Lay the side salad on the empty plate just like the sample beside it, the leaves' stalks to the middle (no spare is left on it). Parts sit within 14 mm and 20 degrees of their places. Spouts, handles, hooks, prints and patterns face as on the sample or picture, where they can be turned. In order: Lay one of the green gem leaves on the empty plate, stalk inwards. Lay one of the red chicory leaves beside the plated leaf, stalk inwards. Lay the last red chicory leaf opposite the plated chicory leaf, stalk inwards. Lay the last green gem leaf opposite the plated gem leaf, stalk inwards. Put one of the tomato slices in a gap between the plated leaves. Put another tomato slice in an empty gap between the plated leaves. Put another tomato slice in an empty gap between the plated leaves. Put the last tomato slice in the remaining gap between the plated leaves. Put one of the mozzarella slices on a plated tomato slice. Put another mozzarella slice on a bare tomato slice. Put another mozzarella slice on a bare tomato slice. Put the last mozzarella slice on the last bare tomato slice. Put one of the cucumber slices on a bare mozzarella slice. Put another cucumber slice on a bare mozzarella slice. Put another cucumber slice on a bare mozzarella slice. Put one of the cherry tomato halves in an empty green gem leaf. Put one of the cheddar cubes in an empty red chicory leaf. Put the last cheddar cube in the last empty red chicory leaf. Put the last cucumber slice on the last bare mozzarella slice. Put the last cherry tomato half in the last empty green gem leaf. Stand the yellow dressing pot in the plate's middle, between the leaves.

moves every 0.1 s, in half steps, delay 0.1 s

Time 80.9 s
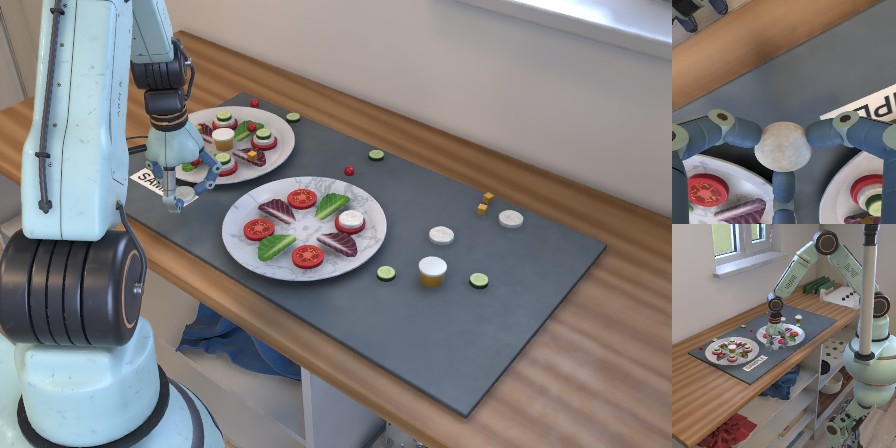C539 R434694505500600500510500600037t500473633i523513632m477513632e438563450

R604502463
R594506467
R576514475
R546524483
R524522492
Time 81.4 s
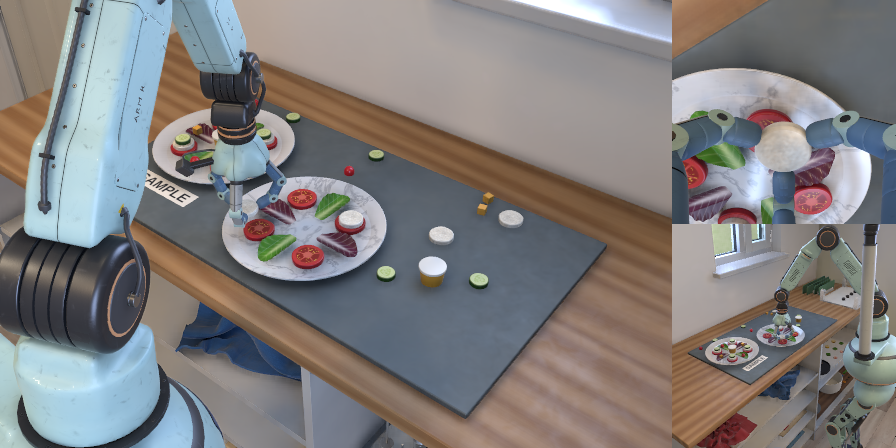C539 R460695496500600500510500600037t500473633i523513632m477513632e451561446

R508510497
hold
hold
hold
R499514501
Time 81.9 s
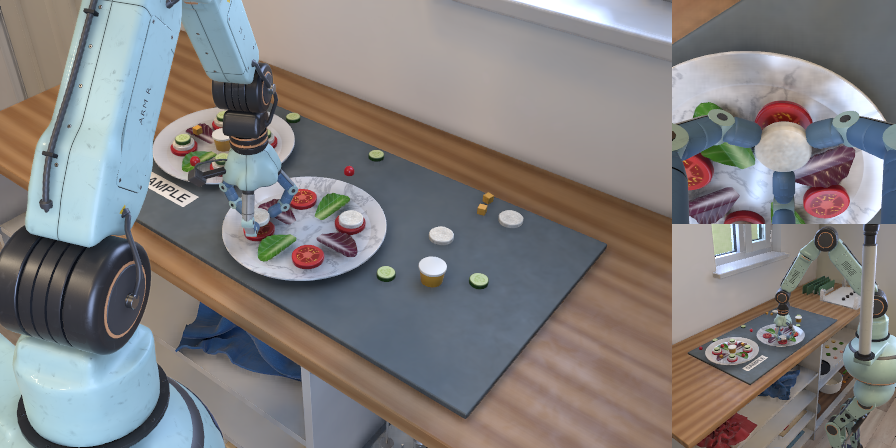C539 R464698495500600500510500600037t500473633i523513632m477513632e453563447

R499526501
R500522500
R500512500
Rt500503498i497499499m503499499
R500502500
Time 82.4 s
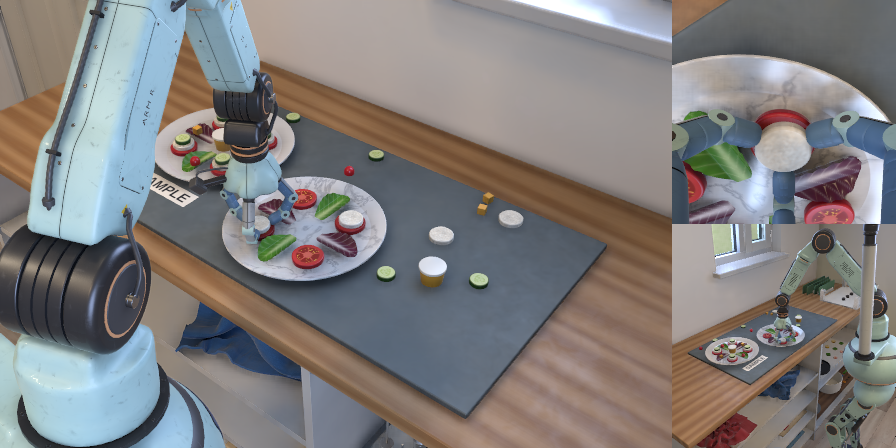C539 R463702495500600500510500600037t500473633i523513632m477513632e453565450

hold
hold
R500498500t500502499i498499499
Rt500501500i499500500m501500500
Rt500499500i501500500m499500500
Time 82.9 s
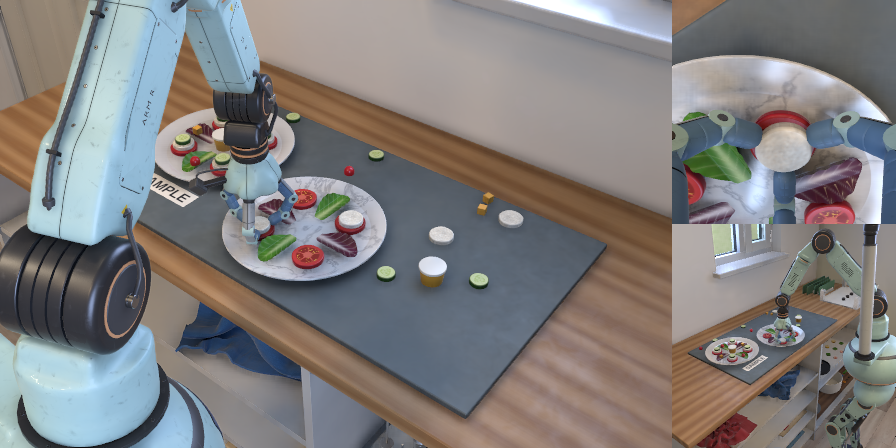C539 R463702495500600500510500600037t500474632i523514632m477514632e453565450

R500496500t500496500i503501500m497501500
R500484500t500495501i504502501m496502501
R506472500500502500500
R532464498500506500500m497502501
R564464497500512500500t500499500m498501500
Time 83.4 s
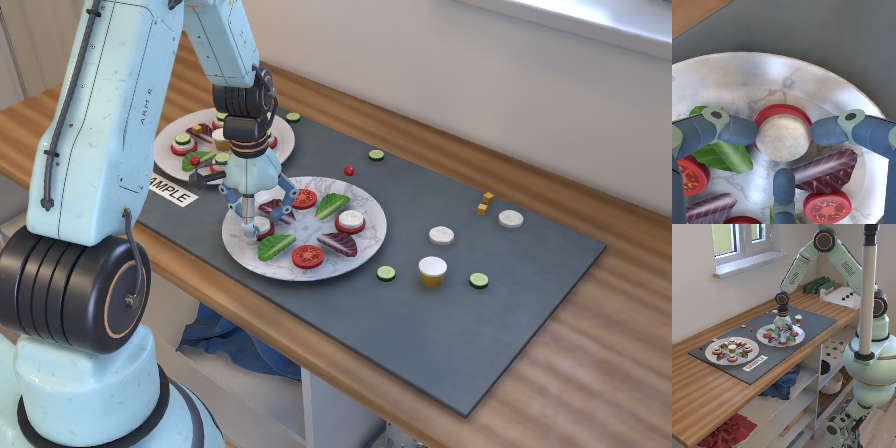C539 R464699495500600500510500599045t500469633i527515633m474516633e453563447

R595476496499518501500t500499500i501501500
R614488495499522501500
R622496496500524500500
R623500495500524497500
R621500494500524497500
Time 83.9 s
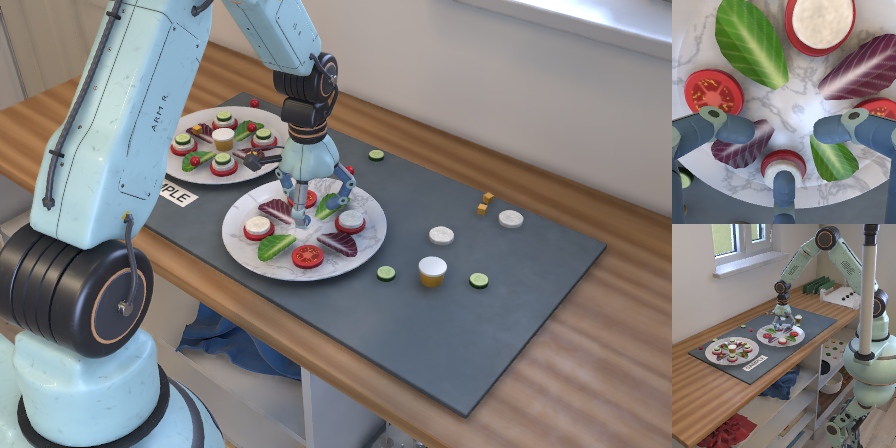C539 R486693494499600500525500597049t500468633i528516633m472517633e464564443

R621500494500524497500
R619500494500522500500
R620500495500524500500
R613500497500522497500
R602504497500520497500
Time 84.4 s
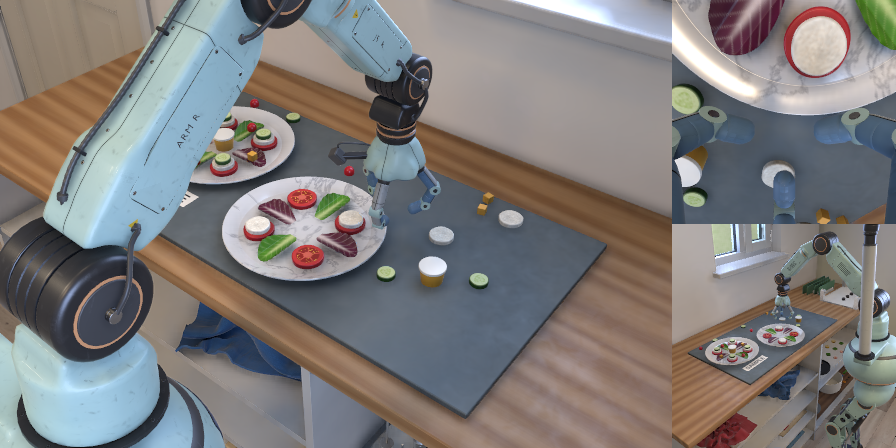C539 R523693493499600500548501588049t500468633i528517633m472517633e480574443

R572510496501514499500
R547514497501508499500
R523510499499504499500
hold
hold
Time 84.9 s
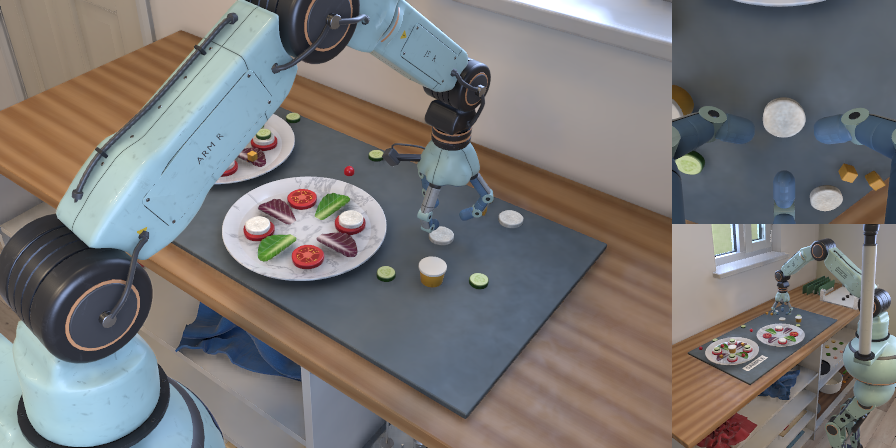C539 R541696492499600500558501581049t500468633i528517633m472517633e489583443

hold
R497512497
R496526499501500499500
R497542500
R499552501
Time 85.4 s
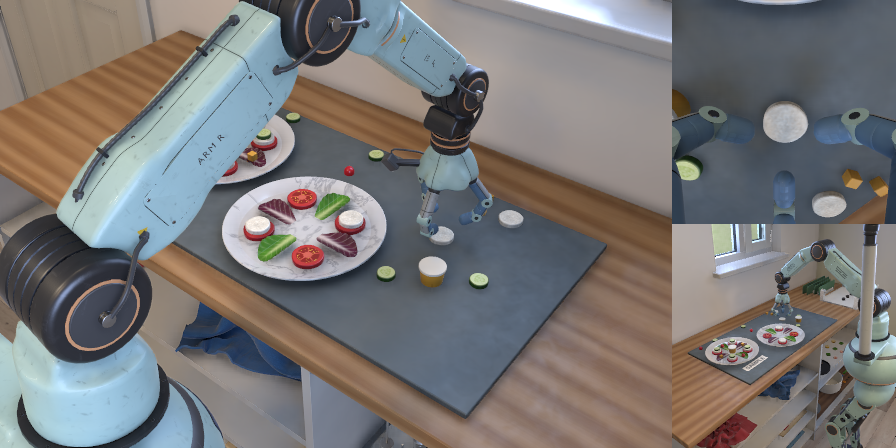C539 R540698492500600500558500581049t500468633i528517633m472517633e489584443

R500540500
R500518500
R500506500
hold
hold
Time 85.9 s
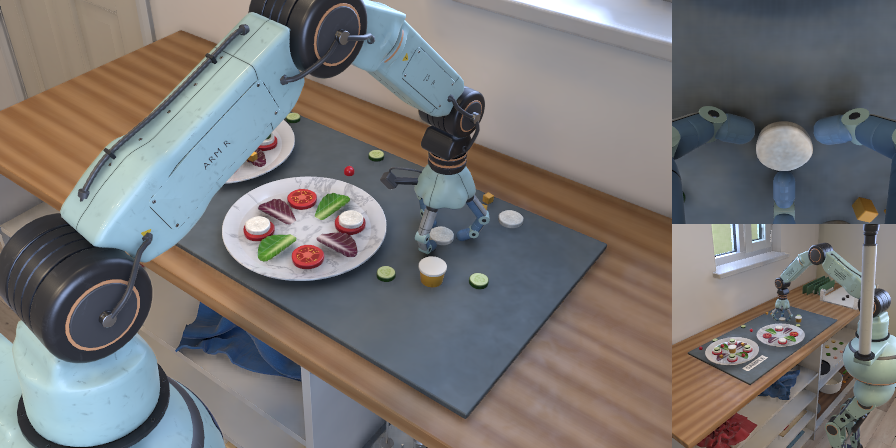C539 R540706492500600500558500581049t500468633i528517633m472516633e491588445

Rt500505500i496497500m504497500
hold
hold
Rt500505500i495497500m505497500
Rt500507500m505498500
R500502500t500502499i499499499m501500499
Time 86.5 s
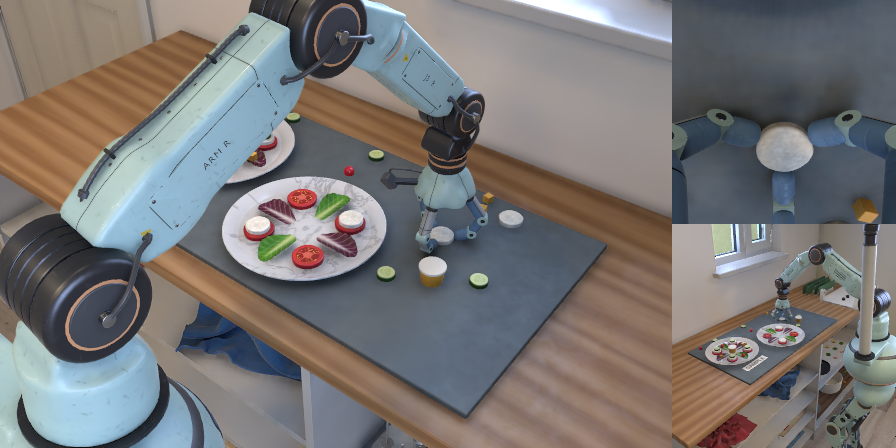C539 R540706492500600500558500581040t500472633i524514633m475514633e491588445

Rt500503498i496498497m504498497
hold
R500496500
R500488500
R496474499i497498499
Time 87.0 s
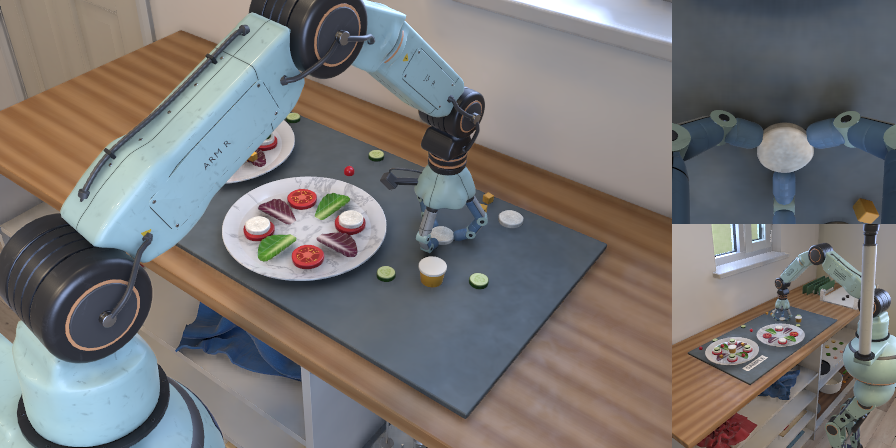C539 R540707492500600500558500581037t500474632i523514632m476514632e491588445

R487456496
R460450490
R424456481
R396470473
R387484471
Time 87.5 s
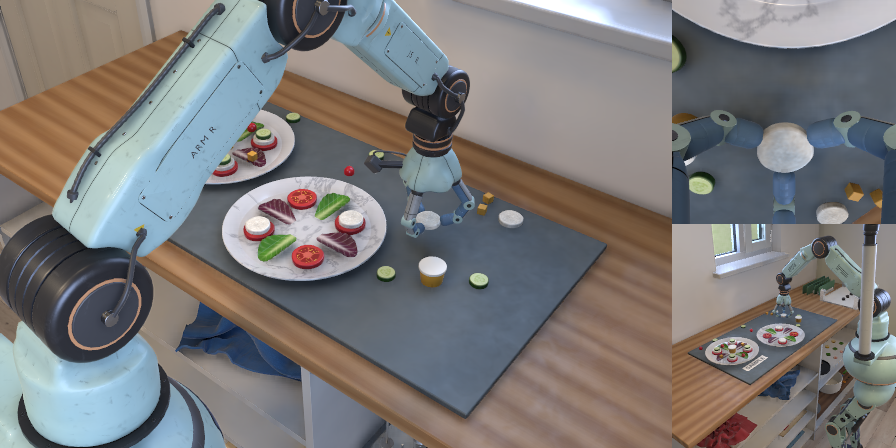C539 R531696489501600500558499581037t500474633i523514632m477514632e484576442

R382494471
R382500471
R386504469
R390506471500500503500
R412512477
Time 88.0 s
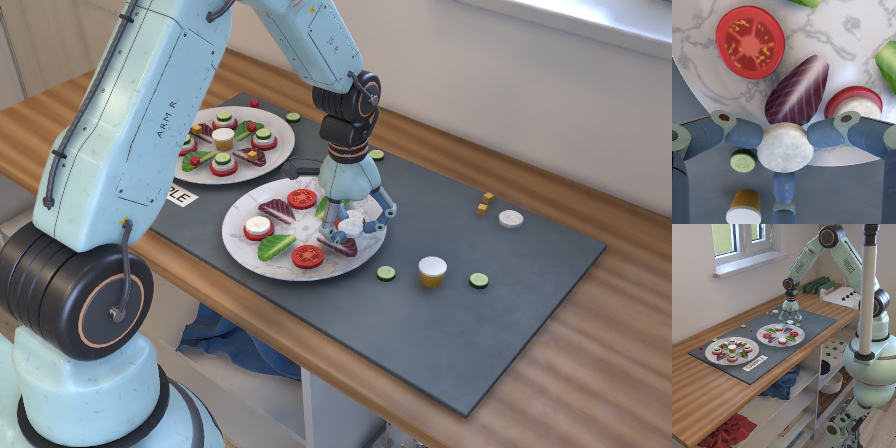C539 R499694481501600500558499581037t500474633i523514632m477514632e468562437

R442522486
R470522494
R489512498
hold
hold
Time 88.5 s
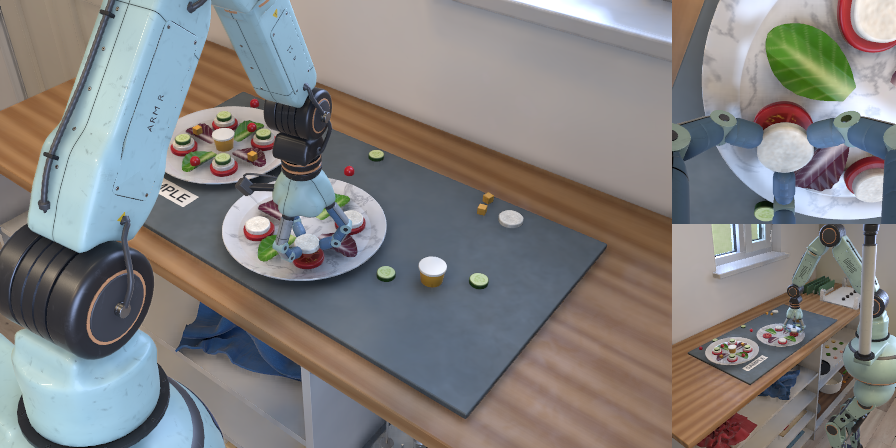C539 R485698477500600500558500581037t500474633i523514632m477514632e463560438

hold
R501514501
R501526501
R500522500
R500512500
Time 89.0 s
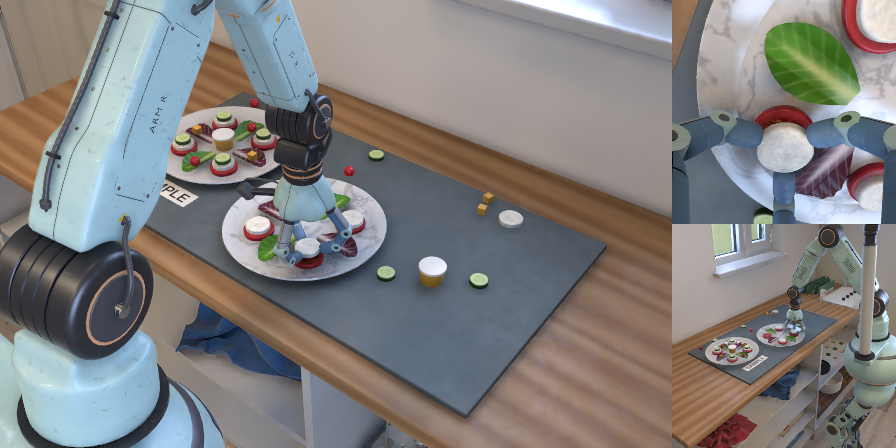C539 R485701477500600500558500581037t500474633i523514632m477514632e464562440

hold
hold
hold
Rt500501499i498499499m502499499
R500498500t500500499i499500500m501500500
Rt500498500i502501500m498501500
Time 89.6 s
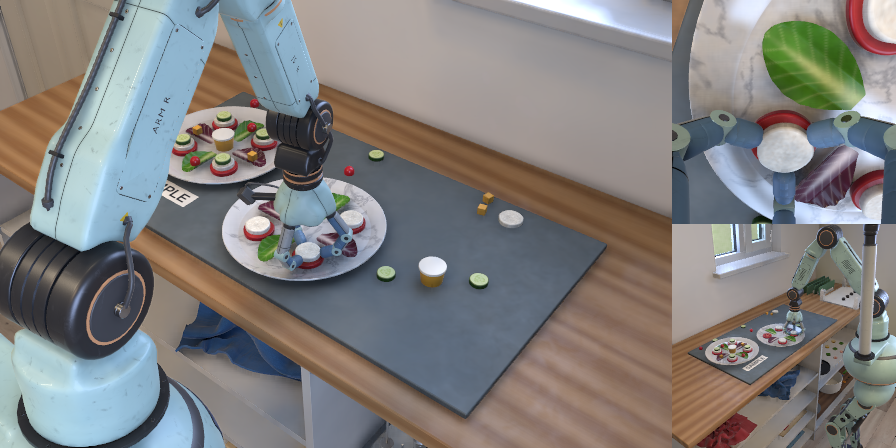C539 R485702477500600500558500581037t500474632i523514632m476514632e465563441

R500496500t500496500i504502500m496502500
R500484500t500495500i504502501m496502501
R506470500500502500500t500496501
R531464508500510500500t500497501
R563464518500520500500
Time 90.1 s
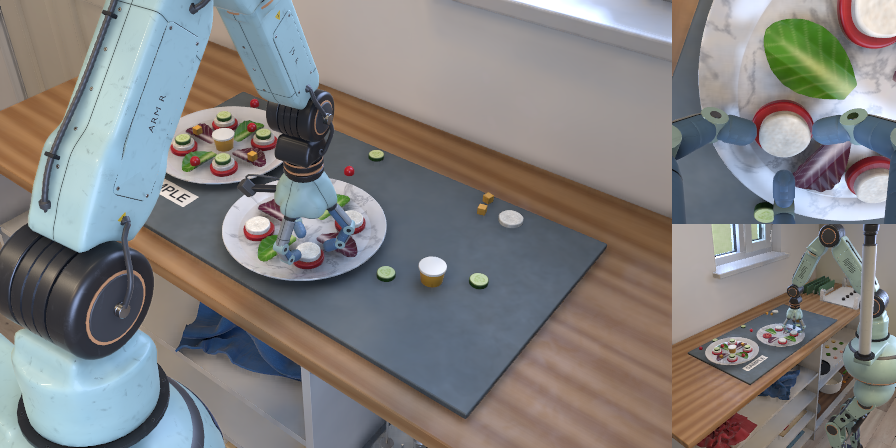C539 R486698478500600500560500580047t500469633i527516633m472516633e464561438

R593476527500528500500
R610490532500534500500
R616498532501536499500
R618498532501538499500
R616500532501538499500
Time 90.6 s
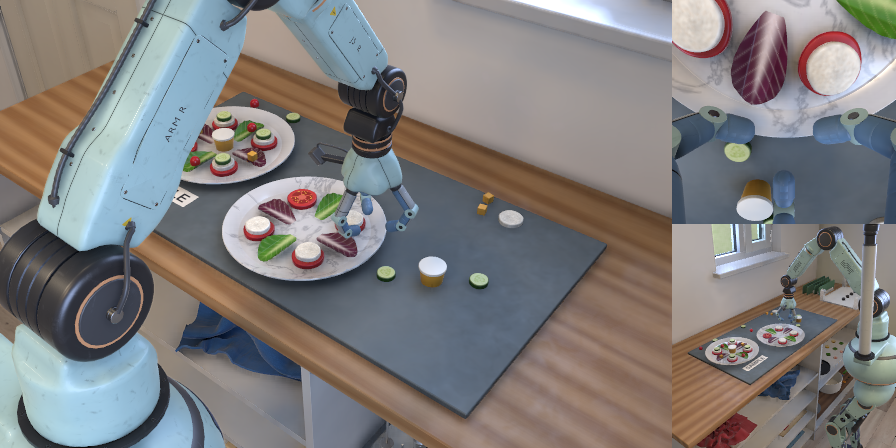C539 R514693486500600501581500559048t500468633i528516633m472516633e474566439

R616500535501536499500
R616500535500536497500
R620500533501538496500
R617500533503536497500
R616500535503536497500
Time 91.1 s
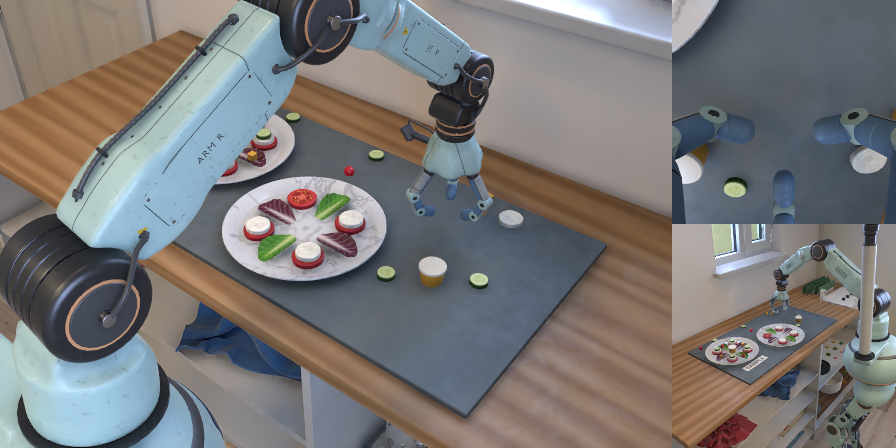C539 R546693495501600501596499527048t500468633i528516634m472516633e489583443

R607506532501534499500
R593512527501528499500
R567522519503522497500
R540530513503514497500
R519522507501508499500
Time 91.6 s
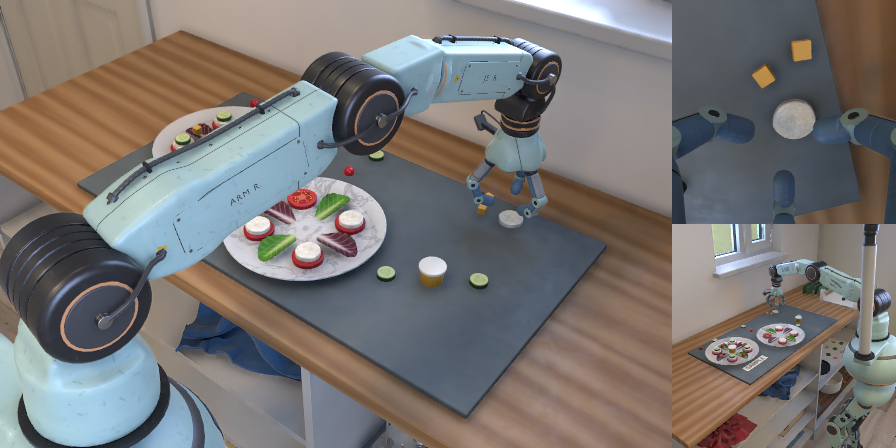C539 R570697502501600501600499501048t500468633i528516634m472516633e503615447

hold
hold
hold
R501514501
R501528501
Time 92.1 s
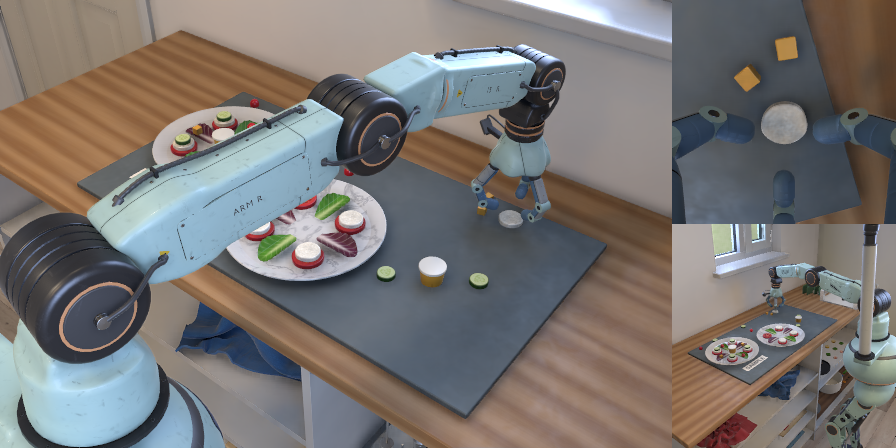C539 R571699502502600502600498498048t500468633i528516634m472516633e504622447

R500532500
R500528500
R500520500
R500514500
hold
